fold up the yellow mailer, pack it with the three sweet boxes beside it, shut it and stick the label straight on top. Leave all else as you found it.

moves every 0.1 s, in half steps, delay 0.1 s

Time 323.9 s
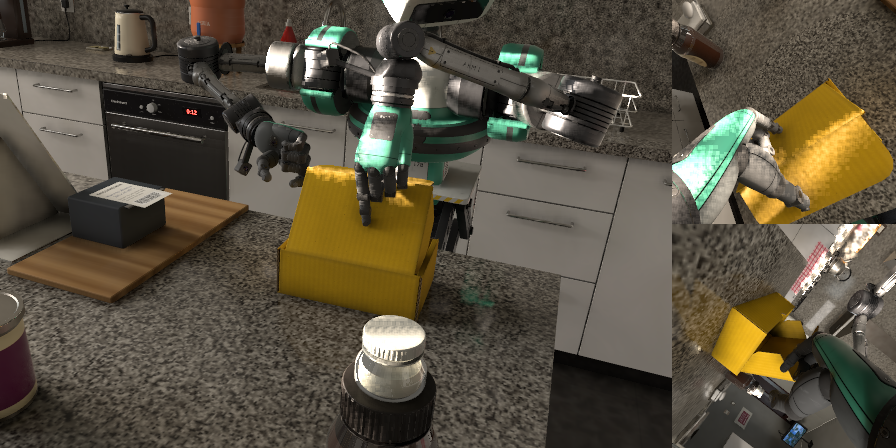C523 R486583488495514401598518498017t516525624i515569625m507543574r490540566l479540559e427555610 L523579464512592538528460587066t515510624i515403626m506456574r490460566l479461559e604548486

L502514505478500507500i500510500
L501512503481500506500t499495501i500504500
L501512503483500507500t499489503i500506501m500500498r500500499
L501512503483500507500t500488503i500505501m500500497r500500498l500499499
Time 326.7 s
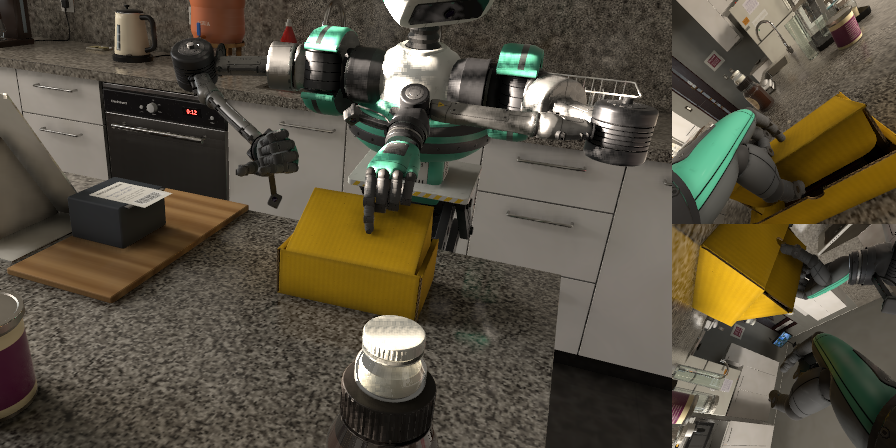C523 R474578485450490414584471454017t516525624i515569625m507543574r490540566l479540559e426557599 L524592467490595470530532590041t515494624i515419625m506456570r490459562l479460556e620555487

R475484505467546465500 L503498508531498489500e490486497
R470484498465546464500 L503498508533500488500
R470488493465546464500 L503500511532500490500i501511499
R472492492465546464500e535550416 L503504511531500492500t500493500i501510499
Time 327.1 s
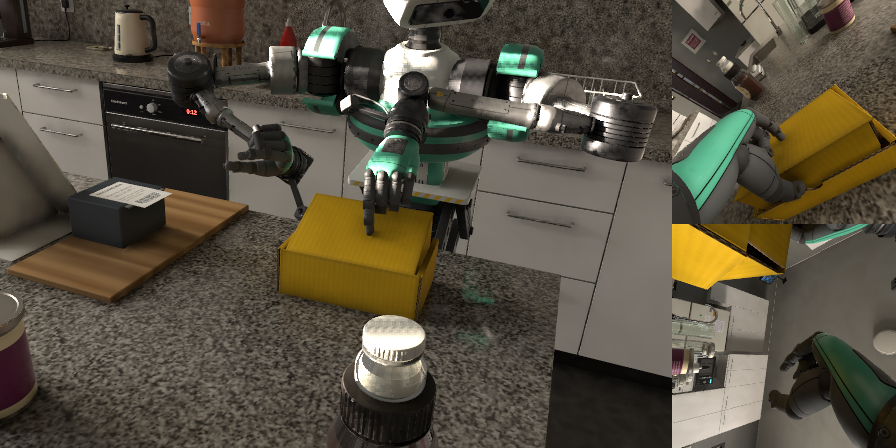C523 R467575487422490438554439442017t516525624i515569625m507543574r490540566l479540559e428563580 L525591469496599487530513594042t516494624i515417626m506456570r490459562l479460556e619553487

R472500492468546463500e541572434 L503508511527500492500t499492500i501512499
R470506493468546463500e546582450 L504514509522500493500t500491500i501508500m500500499r500500499
R468506492468544463500e553594462 L503518508513500496500t500491499i501508499m500500498r500500498l500499499
R469504491468544463500e566612478 L500518504508500497500t500503500i500491501m500500504r500500502l500500502
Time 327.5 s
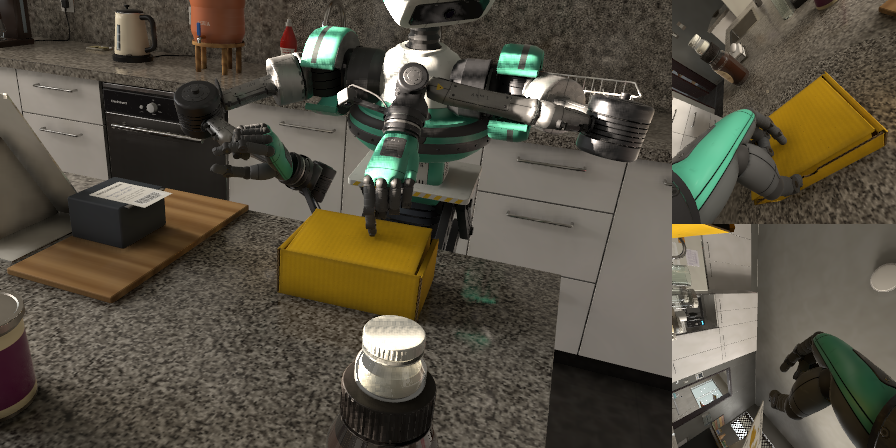C523 R460576487405503469514415449017t516525624i515569625m507543574r490540566l479540559e436577566 L526592472502600506530494595029t515485624i515426625m506456570r490459562l479460556e617553487

R468506492469542464500e581616483 L501518503i499488500l500500502
R477504497480528478500e557572491 L500510500503500499500i499486500r499499503
Li499487500r500500502l500500502
Li499487500
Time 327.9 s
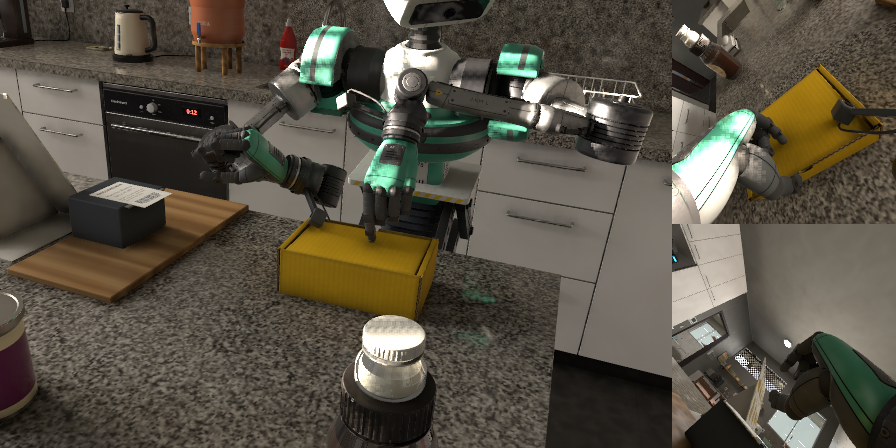C523 R454578487403523494480408467017t516525624i515569625m507543574r490540566l479540559e450597562 L526595473502600509531490595032t515487624i515424625m506456574r490459564l479460558e617554487

L500506496
R499502497500500500500 L499502497500500500500i500488500r500501501l500501501
hold
Li500491501
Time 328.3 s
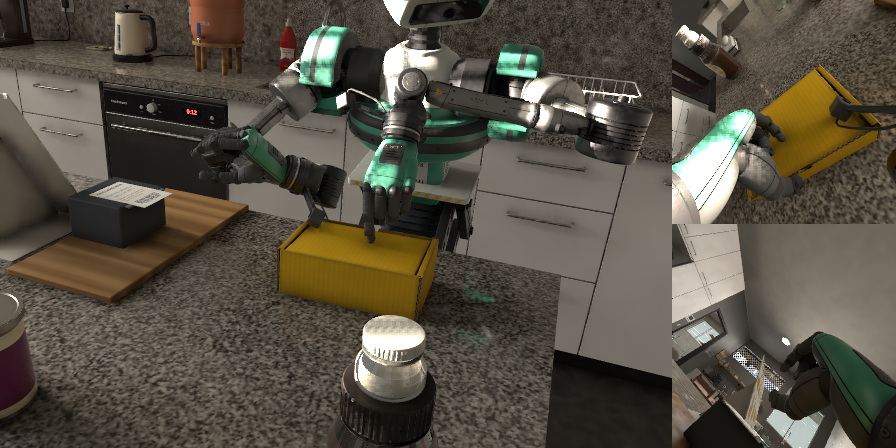C523 R454578487403523494480407468017t516525624i515569625m507543574r490540566l479540559e450597562 L526595473502600509531491595036t515488624i515417625m506456574r490459565l479460559e617554487

Li500494501
Li500495501
R497500496499502497500 L500506496i500497500
R489502494492510489500e526524493 L503512495504500497500i500498500
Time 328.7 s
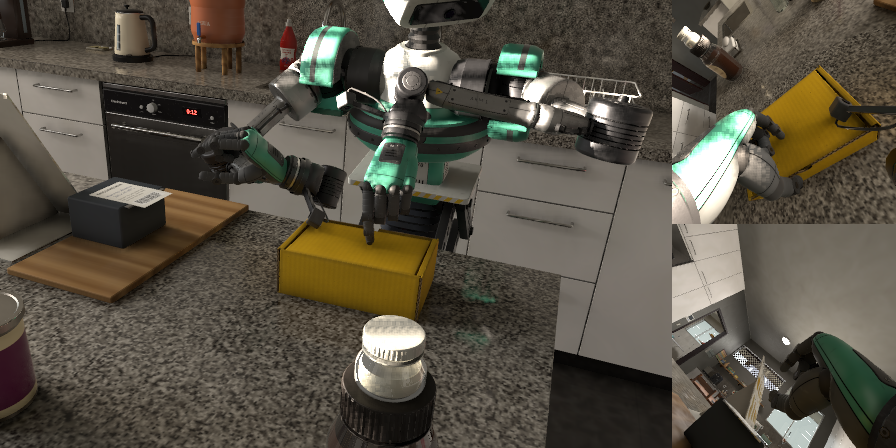C523 R454578487403523494480407468017t516525624i515569625m507543574r490540566l479540559e450598562 L525594473502600509531491595038t515488624i515414626m506456574r490460566l478461560e617554487

R480502494485522481500e553542485 L503518495i500498499
R472506492476534472500e582550473 L503522495505498496500i500498499
R466506491472540467500e596542462 L505524496i500499500
R465510493472538467500e596528458 L504524497
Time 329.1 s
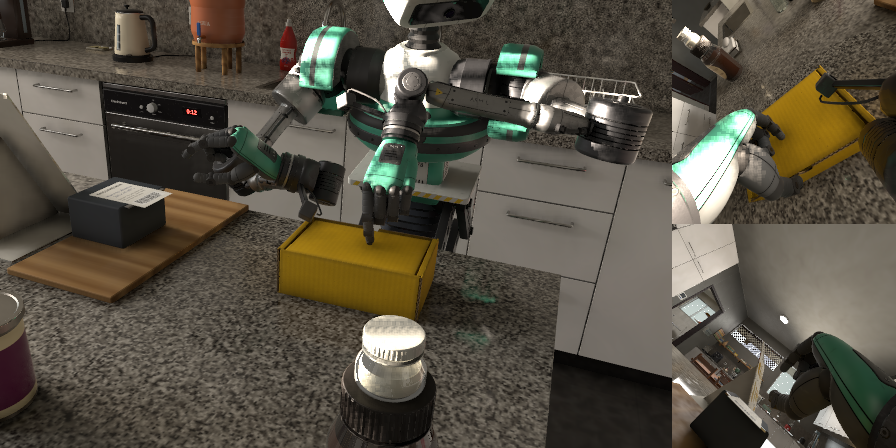C523 R450579487407536506464408483017t516525624i515569625m507543574r490540566l479540559e461605559 L525595472502600508531491595037t516488624i515416625m506456574r490460566l478461560e617555486

R468512492476534472500e584512460 Li499499501
R474518493482528479500e565502466 L504524500506500497500i499499501
R482528495486520488500e549502480
R493538496496510500500e536514501 Li500500501
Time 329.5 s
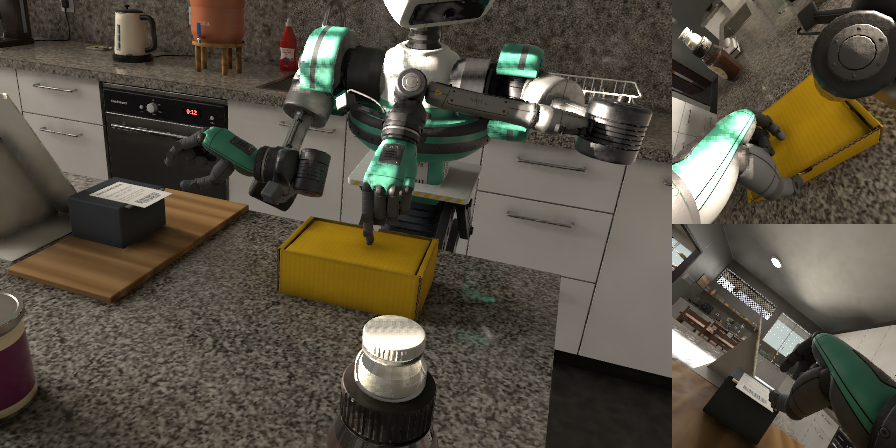C523 R444582486420557520444418511017t516525624i515569625m507543574r490540566l479540559e479608551 L525595472502600507531492595037t515488624i515416625m506456574r490460566l478461560e617555487

R500540496501504507500e526518511
R500524496e513512509 Li500501500
R499508497501500503500
hold
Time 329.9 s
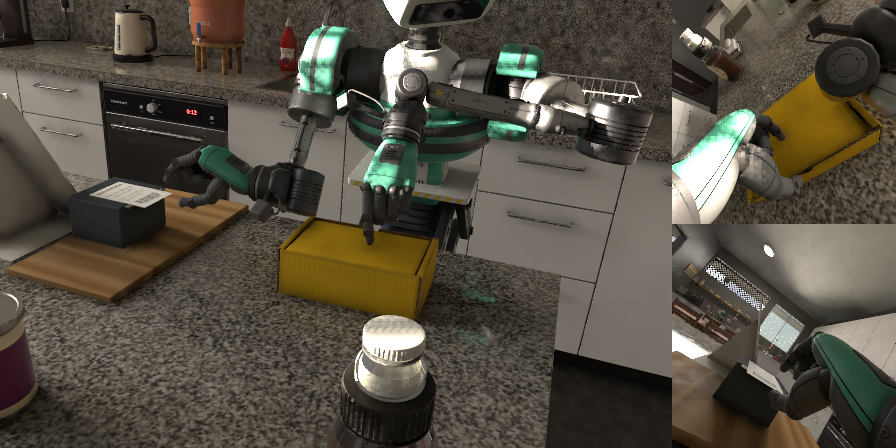C523 R443589486421556523446417516017t516525624i515569625m507543574r490540566l479540559e485611551 L525595472501600507531493595037t515488624i515417626m506456574r490460566l478461560e617555487

Li500502500
L505524498
R500500496
R499500493 L504524500i500502501
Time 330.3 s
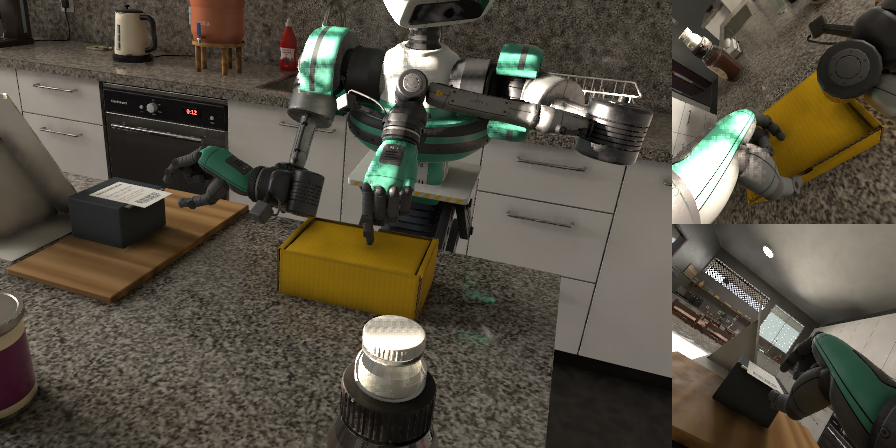C523 R443589486420556523446417515017t516525624i515569625m507543574r490540566l479540559e485611552 L525595472501600507531493595036t515488624i515417625m506456574r490460566l478461560e617555487

hold
Li500502501
hold
Li499503501
L504524500t499502500i499501501
R500500496500496500500 L504508500t499507500i499495501
R502498496500492500500 L503484499t500508500i500492501
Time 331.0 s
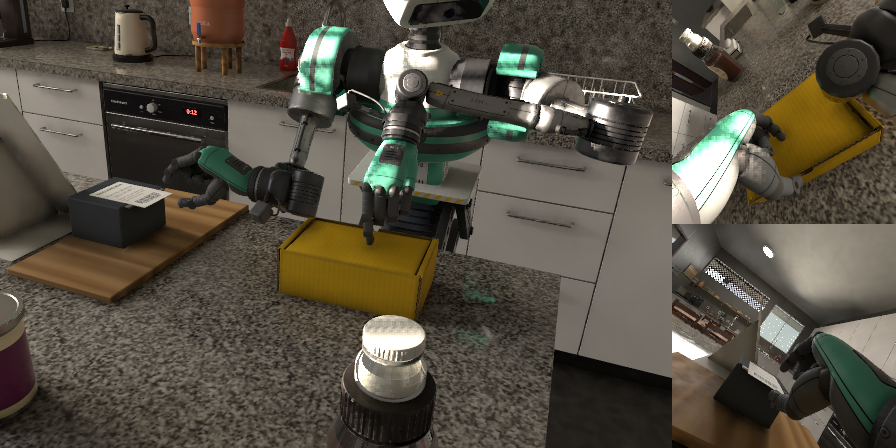C523 R443589486420556523446417515017t516525624i515569625m507543574r490540566l479540559e485611551 L525595472501600507531493595036t515488624i515418625m506456574r490460566l478461560e617555487

R501494498500486500500 L503460495506502497500i499492500
R502492501500482500500 L501442489503508499500i500496499
R501492503500480500500 L506454488500518500500
R501492503500478500500 L512476481499528502500i501501500
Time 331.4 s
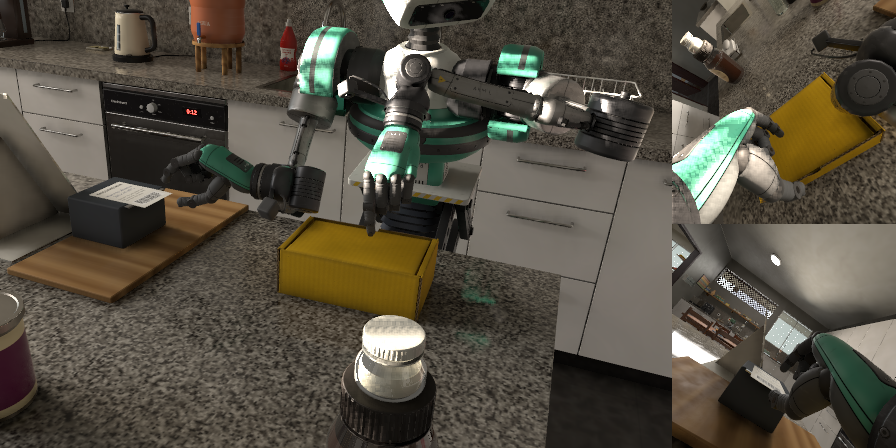C523 R443588485419556515445417510017t516525624i515569625m507543574r490540566l479540559e484613554 L526588471503599510533489594048t515496624i514409626m506456574r490460566l478461560e617552486

R501494503502476501500 L516490474498534504500
R502498501502476501500 L517496473498536504500i500501500
R500500500500478500500 L516496474496536503500e537504510
R499500502500478500500 L516496474496536503500e533502510
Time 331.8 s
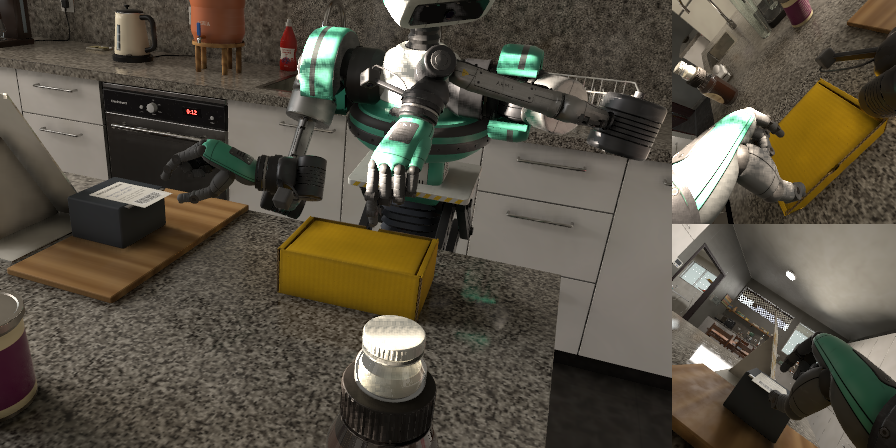C523 R443587485417556501444417500017t516525624i515569625m507543574r490540566l479540559e481617561 L529584466504600508555491583048t515496624i515410626m506456574r490460566l478461560e623553488

R498500504500478500500 L516496474498536504500
R499500502500478500500 L517496475498536504500
R500502500500482500500 L517496475498536504500
R500502500500484500500e483504525 L516496474496538503500
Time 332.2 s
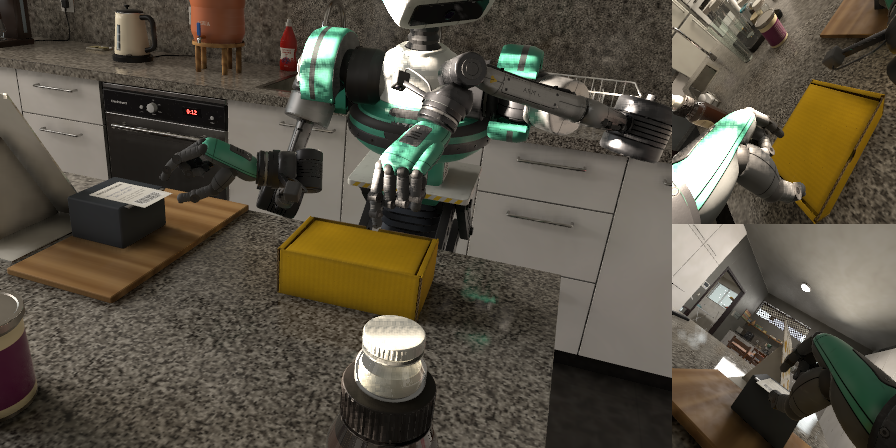C523 R443587485418556487445417491017t516525624i515569625m507543574r490540566l479540559e479620568 L532583461503600505575494566048t515496624i515411625m506456574r490460566l478461560e630554490

R499500502500488500500 L516496474496538503500
R499500502500490500500 L515496476498536504500
L516498477498534504500
L516496479496532503500
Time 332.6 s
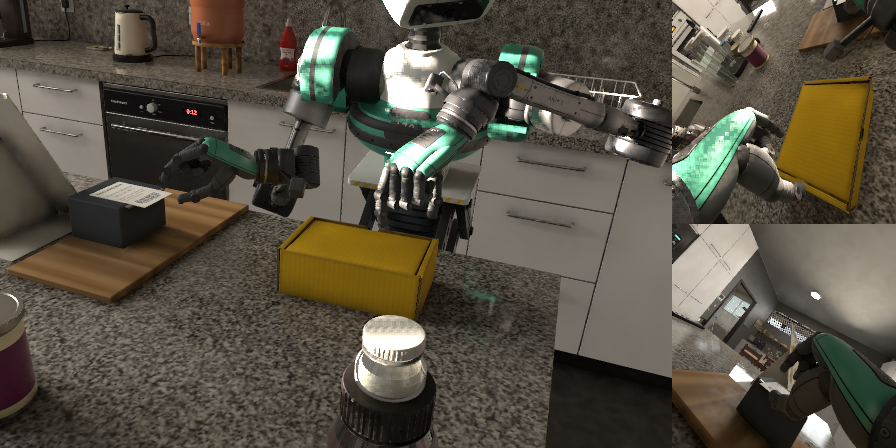C523 R443587484420556480446417485017t516525624i515569625m507543574r490540566l479540559e476621572 L535582455502600503591497542048t515496624i515411625m506456574r490460566l478461560e632556491

L512496481497526501500
L507498486500520500500
L504498493500512500500
hold
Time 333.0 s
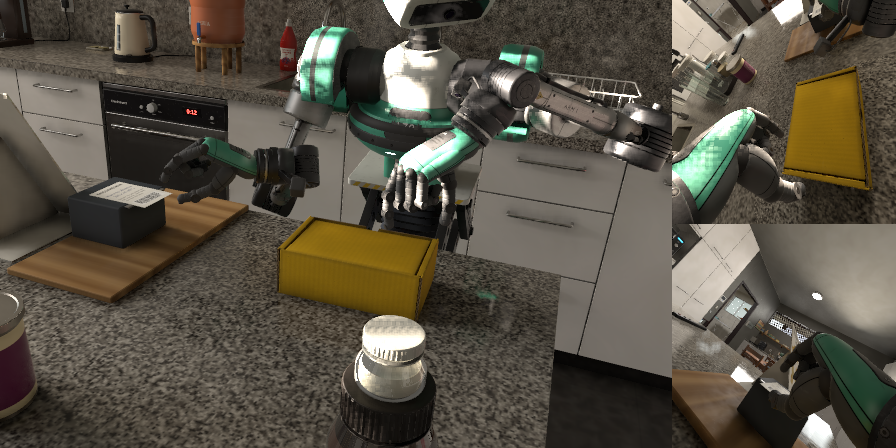C523 R443587484420556479446417485017t516525624i515569625m507543574r490540566l479540559e476621572 L538582451500600501597499524048t515496624i515411625m506456574r490460566l478461560e632558491

hold
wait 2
L500500500
R500500504
hold
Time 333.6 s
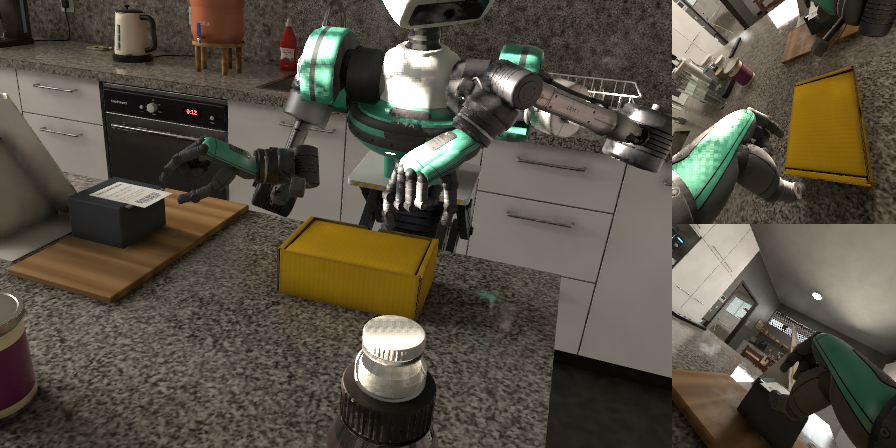C523 R443587484420556479446417485017t516525624i515569625m507543574r490540566l479540559e476621572 L538582451500600501598499522048t515496624i515411625m506456574r490460566l478461560e632558491

hold
hold
Re488494501
R500498500e456480497
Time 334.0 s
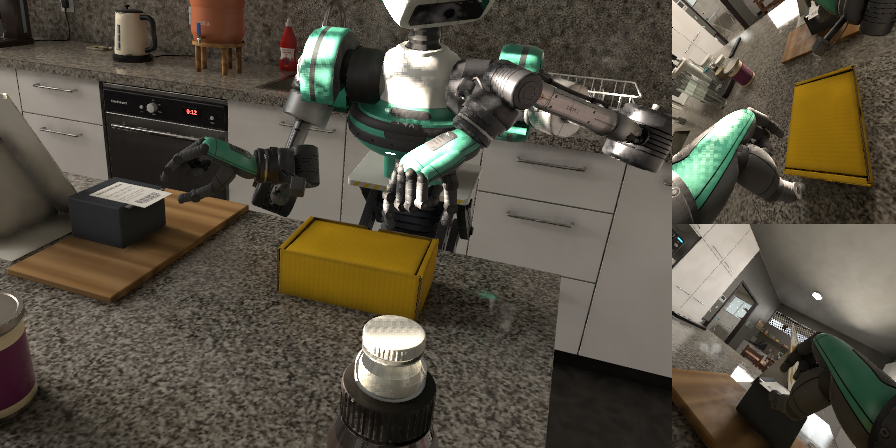C523 R443588485420556479446417485017t516525624i515569625m507543574r490540566l479540559e476621573 L538582451500600501598499522048t515496624i515411625m506456574r490460566l478461560e632558491

R500498500498500499500e431466493
Re425458492
Re429452490
Re434448488
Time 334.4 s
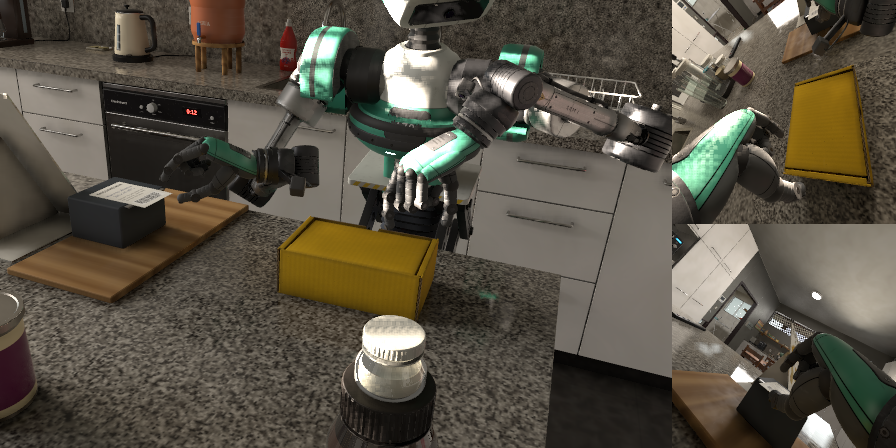C523 R443587485420556479446417486017t516525624i515569625m507543574r490540566l479540559e464614572 L538582451500600501598499522048t515496624i515411625m506456574r490460566l478461560e632558491

Re441446487
Re460456490
hold
hold
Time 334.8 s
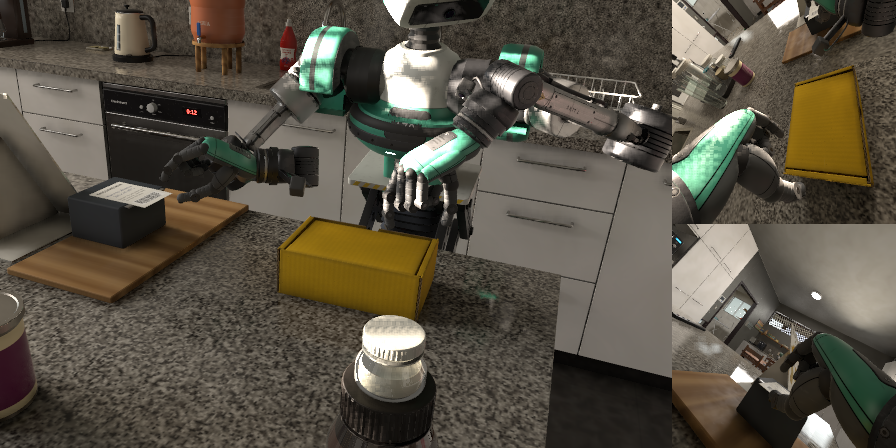C523 R443587485420556479446417486017t516525624i515569625m507543574r490540566l479540559e451604569 L538581451500600501598499522048t515496624i515411625m506456574r490460566l478461560e632558491

hold
hold
R494512503499500506500e502510514
R485524508497500510500e506522528
R481532510496500512500e508528536
